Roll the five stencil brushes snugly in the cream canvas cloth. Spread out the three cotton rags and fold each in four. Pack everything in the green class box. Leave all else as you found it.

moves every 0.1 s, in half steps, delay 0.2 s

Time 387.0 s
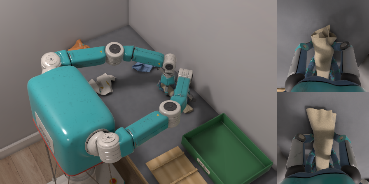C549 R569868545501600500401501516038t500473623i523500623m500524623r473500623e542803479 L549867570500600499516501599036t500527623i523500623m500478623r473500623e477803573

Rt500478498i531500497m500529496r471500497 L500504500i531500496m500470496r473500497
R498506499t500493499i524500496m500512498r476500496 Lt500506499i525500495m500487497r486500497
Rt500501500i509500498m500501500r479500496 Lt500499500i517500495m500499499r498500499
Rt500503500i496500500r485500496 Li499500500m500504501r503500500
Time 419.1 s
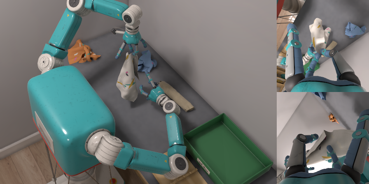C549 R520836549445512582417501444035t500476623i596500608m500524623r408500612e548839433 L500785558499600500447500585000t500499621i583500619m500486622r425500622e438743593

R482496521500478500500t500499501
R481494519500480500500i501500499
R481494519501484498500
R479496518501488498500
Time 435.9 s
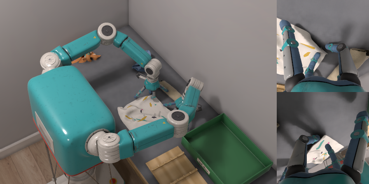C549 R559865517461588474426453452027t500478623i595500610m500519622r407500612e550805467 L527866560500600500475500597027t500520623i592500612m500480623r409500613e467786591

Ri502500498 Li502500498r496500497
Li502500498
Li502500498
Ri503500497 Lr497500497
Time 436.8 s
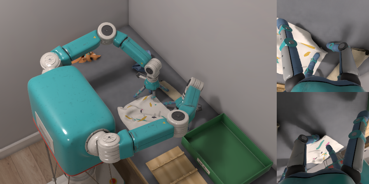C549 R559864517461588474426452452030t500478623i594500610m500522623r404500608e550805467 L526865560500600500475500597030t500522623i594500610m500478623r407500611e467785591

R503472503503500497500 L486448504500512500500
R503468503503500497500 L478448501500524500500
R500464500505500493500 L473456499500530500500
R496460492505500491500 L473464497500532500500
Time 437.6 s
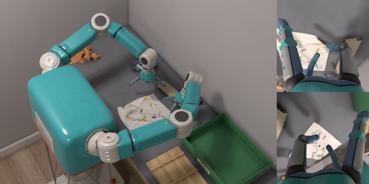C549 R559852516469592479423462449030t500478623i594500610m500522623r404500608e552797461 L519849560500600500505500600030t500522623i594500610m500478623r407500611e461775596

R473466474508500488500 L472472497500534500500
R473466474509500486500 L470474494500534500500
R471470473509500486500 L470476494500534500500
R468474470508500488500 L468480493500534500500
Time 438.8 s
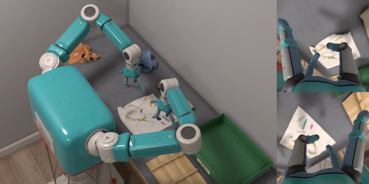C549 R540839500495600497417494445030t500478623i594500610m500522623r404500608e556782432 L499839556499600500573501568030t500522623i594500610m500478623r407500611e449769604

R486496487504500495500 L479496493500518500500
R489496490 L486496493500512500500
R493498495501500498500 L491496497500506500500
hold
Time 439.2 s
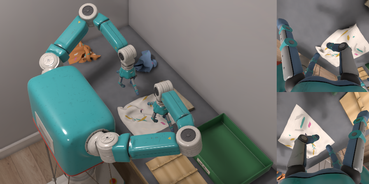C549 R537839498500600500416500445030t500478623i594500610m500522623r404500608e556780429 L494838554499600500583501556030t500522623i594500610m500478623r407500611e446768606

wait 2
L498500499
R498498499e500496500 Le503492497
Re500492500
Re500488500 Le505488498
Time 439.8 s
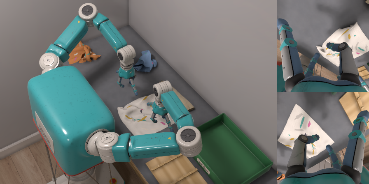C549 R536839497501600500416500445030t500478623i594500610m500522623r404500608e556780429 L493838554499600500584501554030t500522623i594500610m500478623r407500611e446768606

Re500488500 Le505488498
Re499484502 Le505484498
R498500499e499484502 L499500497e507484498
Re499482502 Le508482496
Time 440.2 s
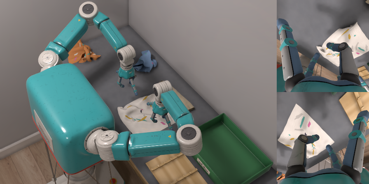C549 R536839497501600500416501445030t500478623i594500610m500522623r404500608e555778429 L493838554499600500584501554030t500522623i594500610m500478623r407500611e447765606

Re499484502 Le508484496
Re499484502 Le507484498
Re499480504 Le507482498
R497498501e499480504 Le508480496
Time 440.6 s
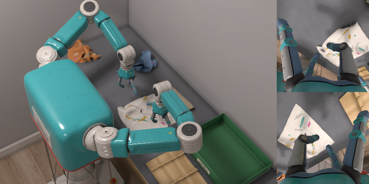C549 R536839497501600500416500445030t500478623i594500610m500522623r404500608e555773429 L493839554499600500584501554030t500522623i594500610m500478623r407500611e448761605

R497496501502500501500e499482504 Le508482496
Re499482502 Le508484496
Re499480504 L500496500e508484496
Re499484504 Le505484498
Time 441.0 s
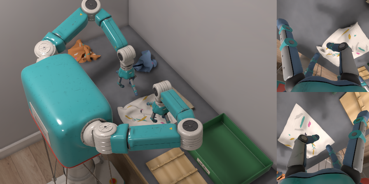C549 R536839497501600500416500445030t500478623i594500610m500522623r404500608e555770430 L493839554499600500584501554030t500522623i594500610m500478623r407500611e450757604

R498496499e499488504 Le505488498
Re499492502
hold
L498496499
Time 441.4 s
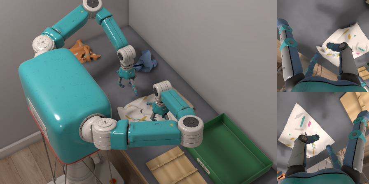C549 R536839497501600500417501445030t500478623i594500610m500522623r404500608e555766431 L493838554499600500584501554030t500522623i594500610m500478623r407500611e451754604

hold
hold
hold
R491500497t500504500i502500498m500496500 L494500494500506500500t500496500i502500498m500504500
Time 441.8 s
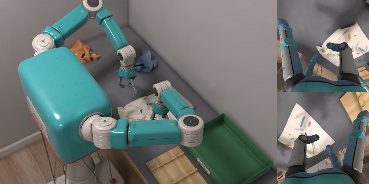C549 R536839497501600500417501445030t500478623i594500610m500522623r404500608e555766431 L493838554499600500584501554030t500522623i594500610m500478623r407500611e451754604

R481506493t500505498i501500499m500494498r501500501 L490506486500512500500
R470512490t500503500i502500498m500497500r500500501 L486512478500518500500t500500501m500502499
R464516488499500502500t500504498i502500498m500494497r501500501 L484514473501522498500t500496499i501500499m500508497r498500498
R457522485t500509496i499500500m500487494r504500504 L480518466501528498500t500499500i502500498m500501500r497500497
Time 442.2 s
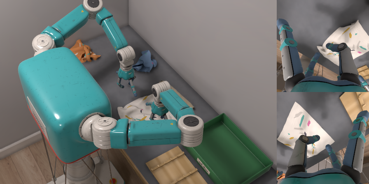C549 R535840497501600500417501445024t500481623i594500611m500519623r404500608e555766431 L492839553499600500586501551025t500519623i594500611m500481623r407500611e451754603

R451524483500502500500t500501500i503500498m500498500r501500500 L477522462500532500500t500496499m500504499r498500498
R449528482t500503499i501500499m500495498r501500500 L478524461500532500500t500494497i500500499m500508496r500500499
R451530483t500495503i505500496m500508504r497500497 L478528461501530498500t500501501i502500498m500498501r498500498
R455534484i503500497 L477536462501526498500i502500498r496500496
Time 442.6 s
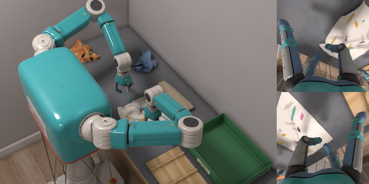C549 R526845494500600500416500445009t500488620i592500613m500510619r407500611e555770432 L488844546500600500595500532019t500517623i593500611m500484622r407500612e455757601

R459538484499500502500t500496502e499520508 L480542466500518500500i505500496e525526477
R466536488i503500497m500503501e497528509 L484540473500510500500
R474530491e495534509 L488536481i505500495
R479524493i503500497e499528504 L490528486i503500498
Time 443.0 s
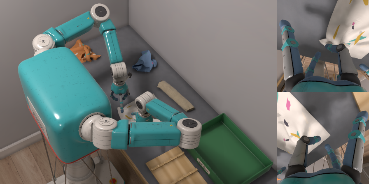C549 R516853491500600500416500446020t500483623i593500612m500517623r404500609e555776435 L484852538500600500599500514021t500518623i592500612m500484623r408500612e460762596

R489514496i503500497e499512504 L495516490i502500498
hold
R496500499 L499500497i501500499
hold
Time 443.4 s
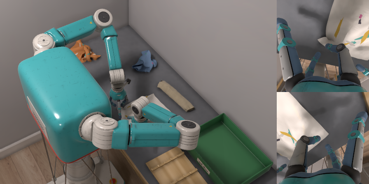C549 R512859489500600499416499445022t500483623i592500612m500518623r404500608e554781436 L482858535500600500599500512022t500518624i596500609m500483623r408500612e462768594

hold
R498504499 L500504500
R496512499 L501512498
R494516500 L501516498
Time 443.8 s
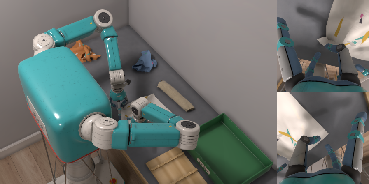C549 R512859489500600499416499445022t500482623i592500612m500518623r404500608e554781437 L482859535500600500599500512022t500518624i596500608m500483623r408500612e462768593

R496516501 L503516499
R496518501 L501516498
R496518501502500501500 L501518498
R496516501 L500518500
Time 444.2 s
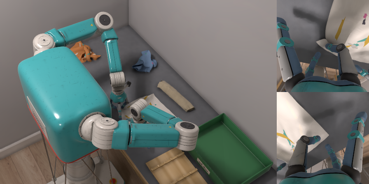C549 R511863489500600499416499445022t500482623i592500612m500518623r404500608e553784437 L483863535500600500599500512022t500518624i596500608m500483623r408500612e463771593

R498516499 L500516500
R498516499 L498514499
R500512500 L498510499
L498506499
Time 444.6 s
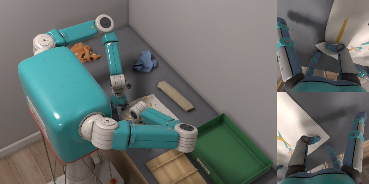C549 R510868489499600500416499445022t500482623i592500612m500518623r404500608e552787437 L483867535500600500599500512022t500518624i596500608m500483623r408500612e463774592

R499502497
hold
Rt500498501 L496504499
Rt500502501i504500496m500496500 Lt500497500m500504500
Rt500503501m500495500 L498504499t500496500
R500502500t500504501 Lt500501500m500505500
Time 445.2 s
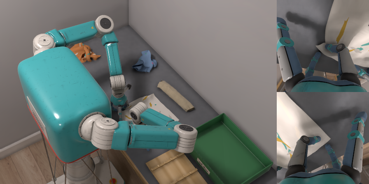C549 R510869489500600500416500445021t500484622i592500612m500518623r404500608e552788437 L483868535501600500599499512021t500517623i596500608m500483623r408500612e463775592

Rt500499500m500495500 L498504499m500505500
R498502499m500495500 Lm500505500
Rm500495500 L501502498t500502501m500505500
R500502500m500495500 L503502499t500502501m500505500
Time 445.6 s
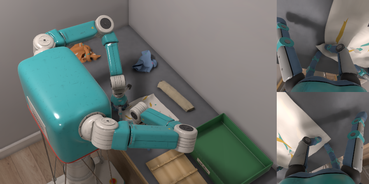C549 R511868490500600501416500445013t500486623i592500612m500513623r404500608e552788437 L484868535501600500599499512015t500516622i596500608m500487623r408500612e463775592

R502502501m500495500 Lm500505500
R504502501m500494500 L503502499m500505500
R506502502m500494500 L504502499m500505501
Rm500493502 Lm500506502
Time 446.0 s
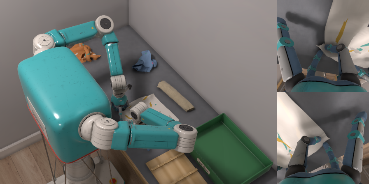C549 R511868490500600500416500445010t500485622i592500612m500508624r404500608e552788437 L484868535501600501599499512009t500515622i596500608m500493623r408500612e463775592

R506502502m500493501 L504502501m500506502
R507504505t500504499m500491496 L506504502t500498499i499500501m500506496
Rt500511495i502500499m500484487r503500503 Lt500490495i496500504m500514488r499500499
R506506502t500516491i499500501m500477480r505500504 Lt500484492i495500504m500521481r501500501
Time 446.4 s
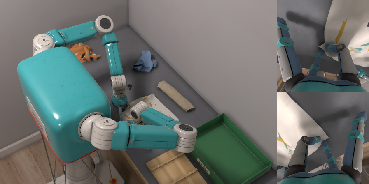C549 R511868490499600500417499445006t500484623i592500612m500503626r404500608e552788437 L484867535500600500599500512004t500517623i596500608m500499625r408500612e463775592

Rt500515492i496500503m500479483r505500504 Lt500485493i495500504r504500503
Ri494500504m500481485r505500504 Li495500504r504500503
Ri494500504r505500504 Li495500504r504500503
Ri494500504r506500504 Li495500504r504500503
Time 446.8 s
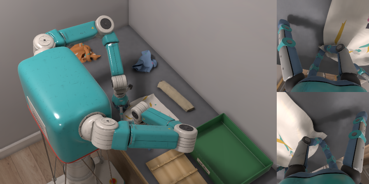C549 R512869490500600500416500445000t500488621i592500613m500496621r408500612e552788437 L485868535500600500599500512000t500513621i592500612m500501622r410500614e463775592

R499498497i494500504r506500504 L498500499i494500504
R497492497i494500503r506500504 L494496498
R496486494i496500502r506500503 L492490499
R495482496i496500502r506500503 L490484499i497500502
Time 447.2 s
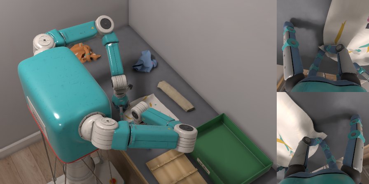C549 R512869490500600500416500445000t500489621i584500618m500496621r414500616e552788437 L485868535500600500599499512000t500513621i586500617m500501623r414500617e463775592

R495482496i496500502m500480485r505500503 L491482497i497500502m500522483e503482499
R495484496t500502502i516500489m500502503r484500489 L492484499e500488500
R495486496m500503503 L492488499i499500500e500492500
Rt500503501i515500489m500505500 L494492498m500523483e499496502
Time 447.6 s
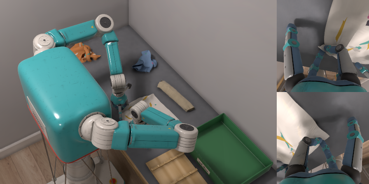C549 R511866490499600500416500445000t500489622i579500621m500497622r421500620e553787437 L483866535500600500599500512000t500512621i582500619m500501623r415500618e463773592

Rt500506499
Rt500507499 Li497500501
Rt500507499 Li496500502
Rt500504497i499500501m500494496r501500501 Li496500502
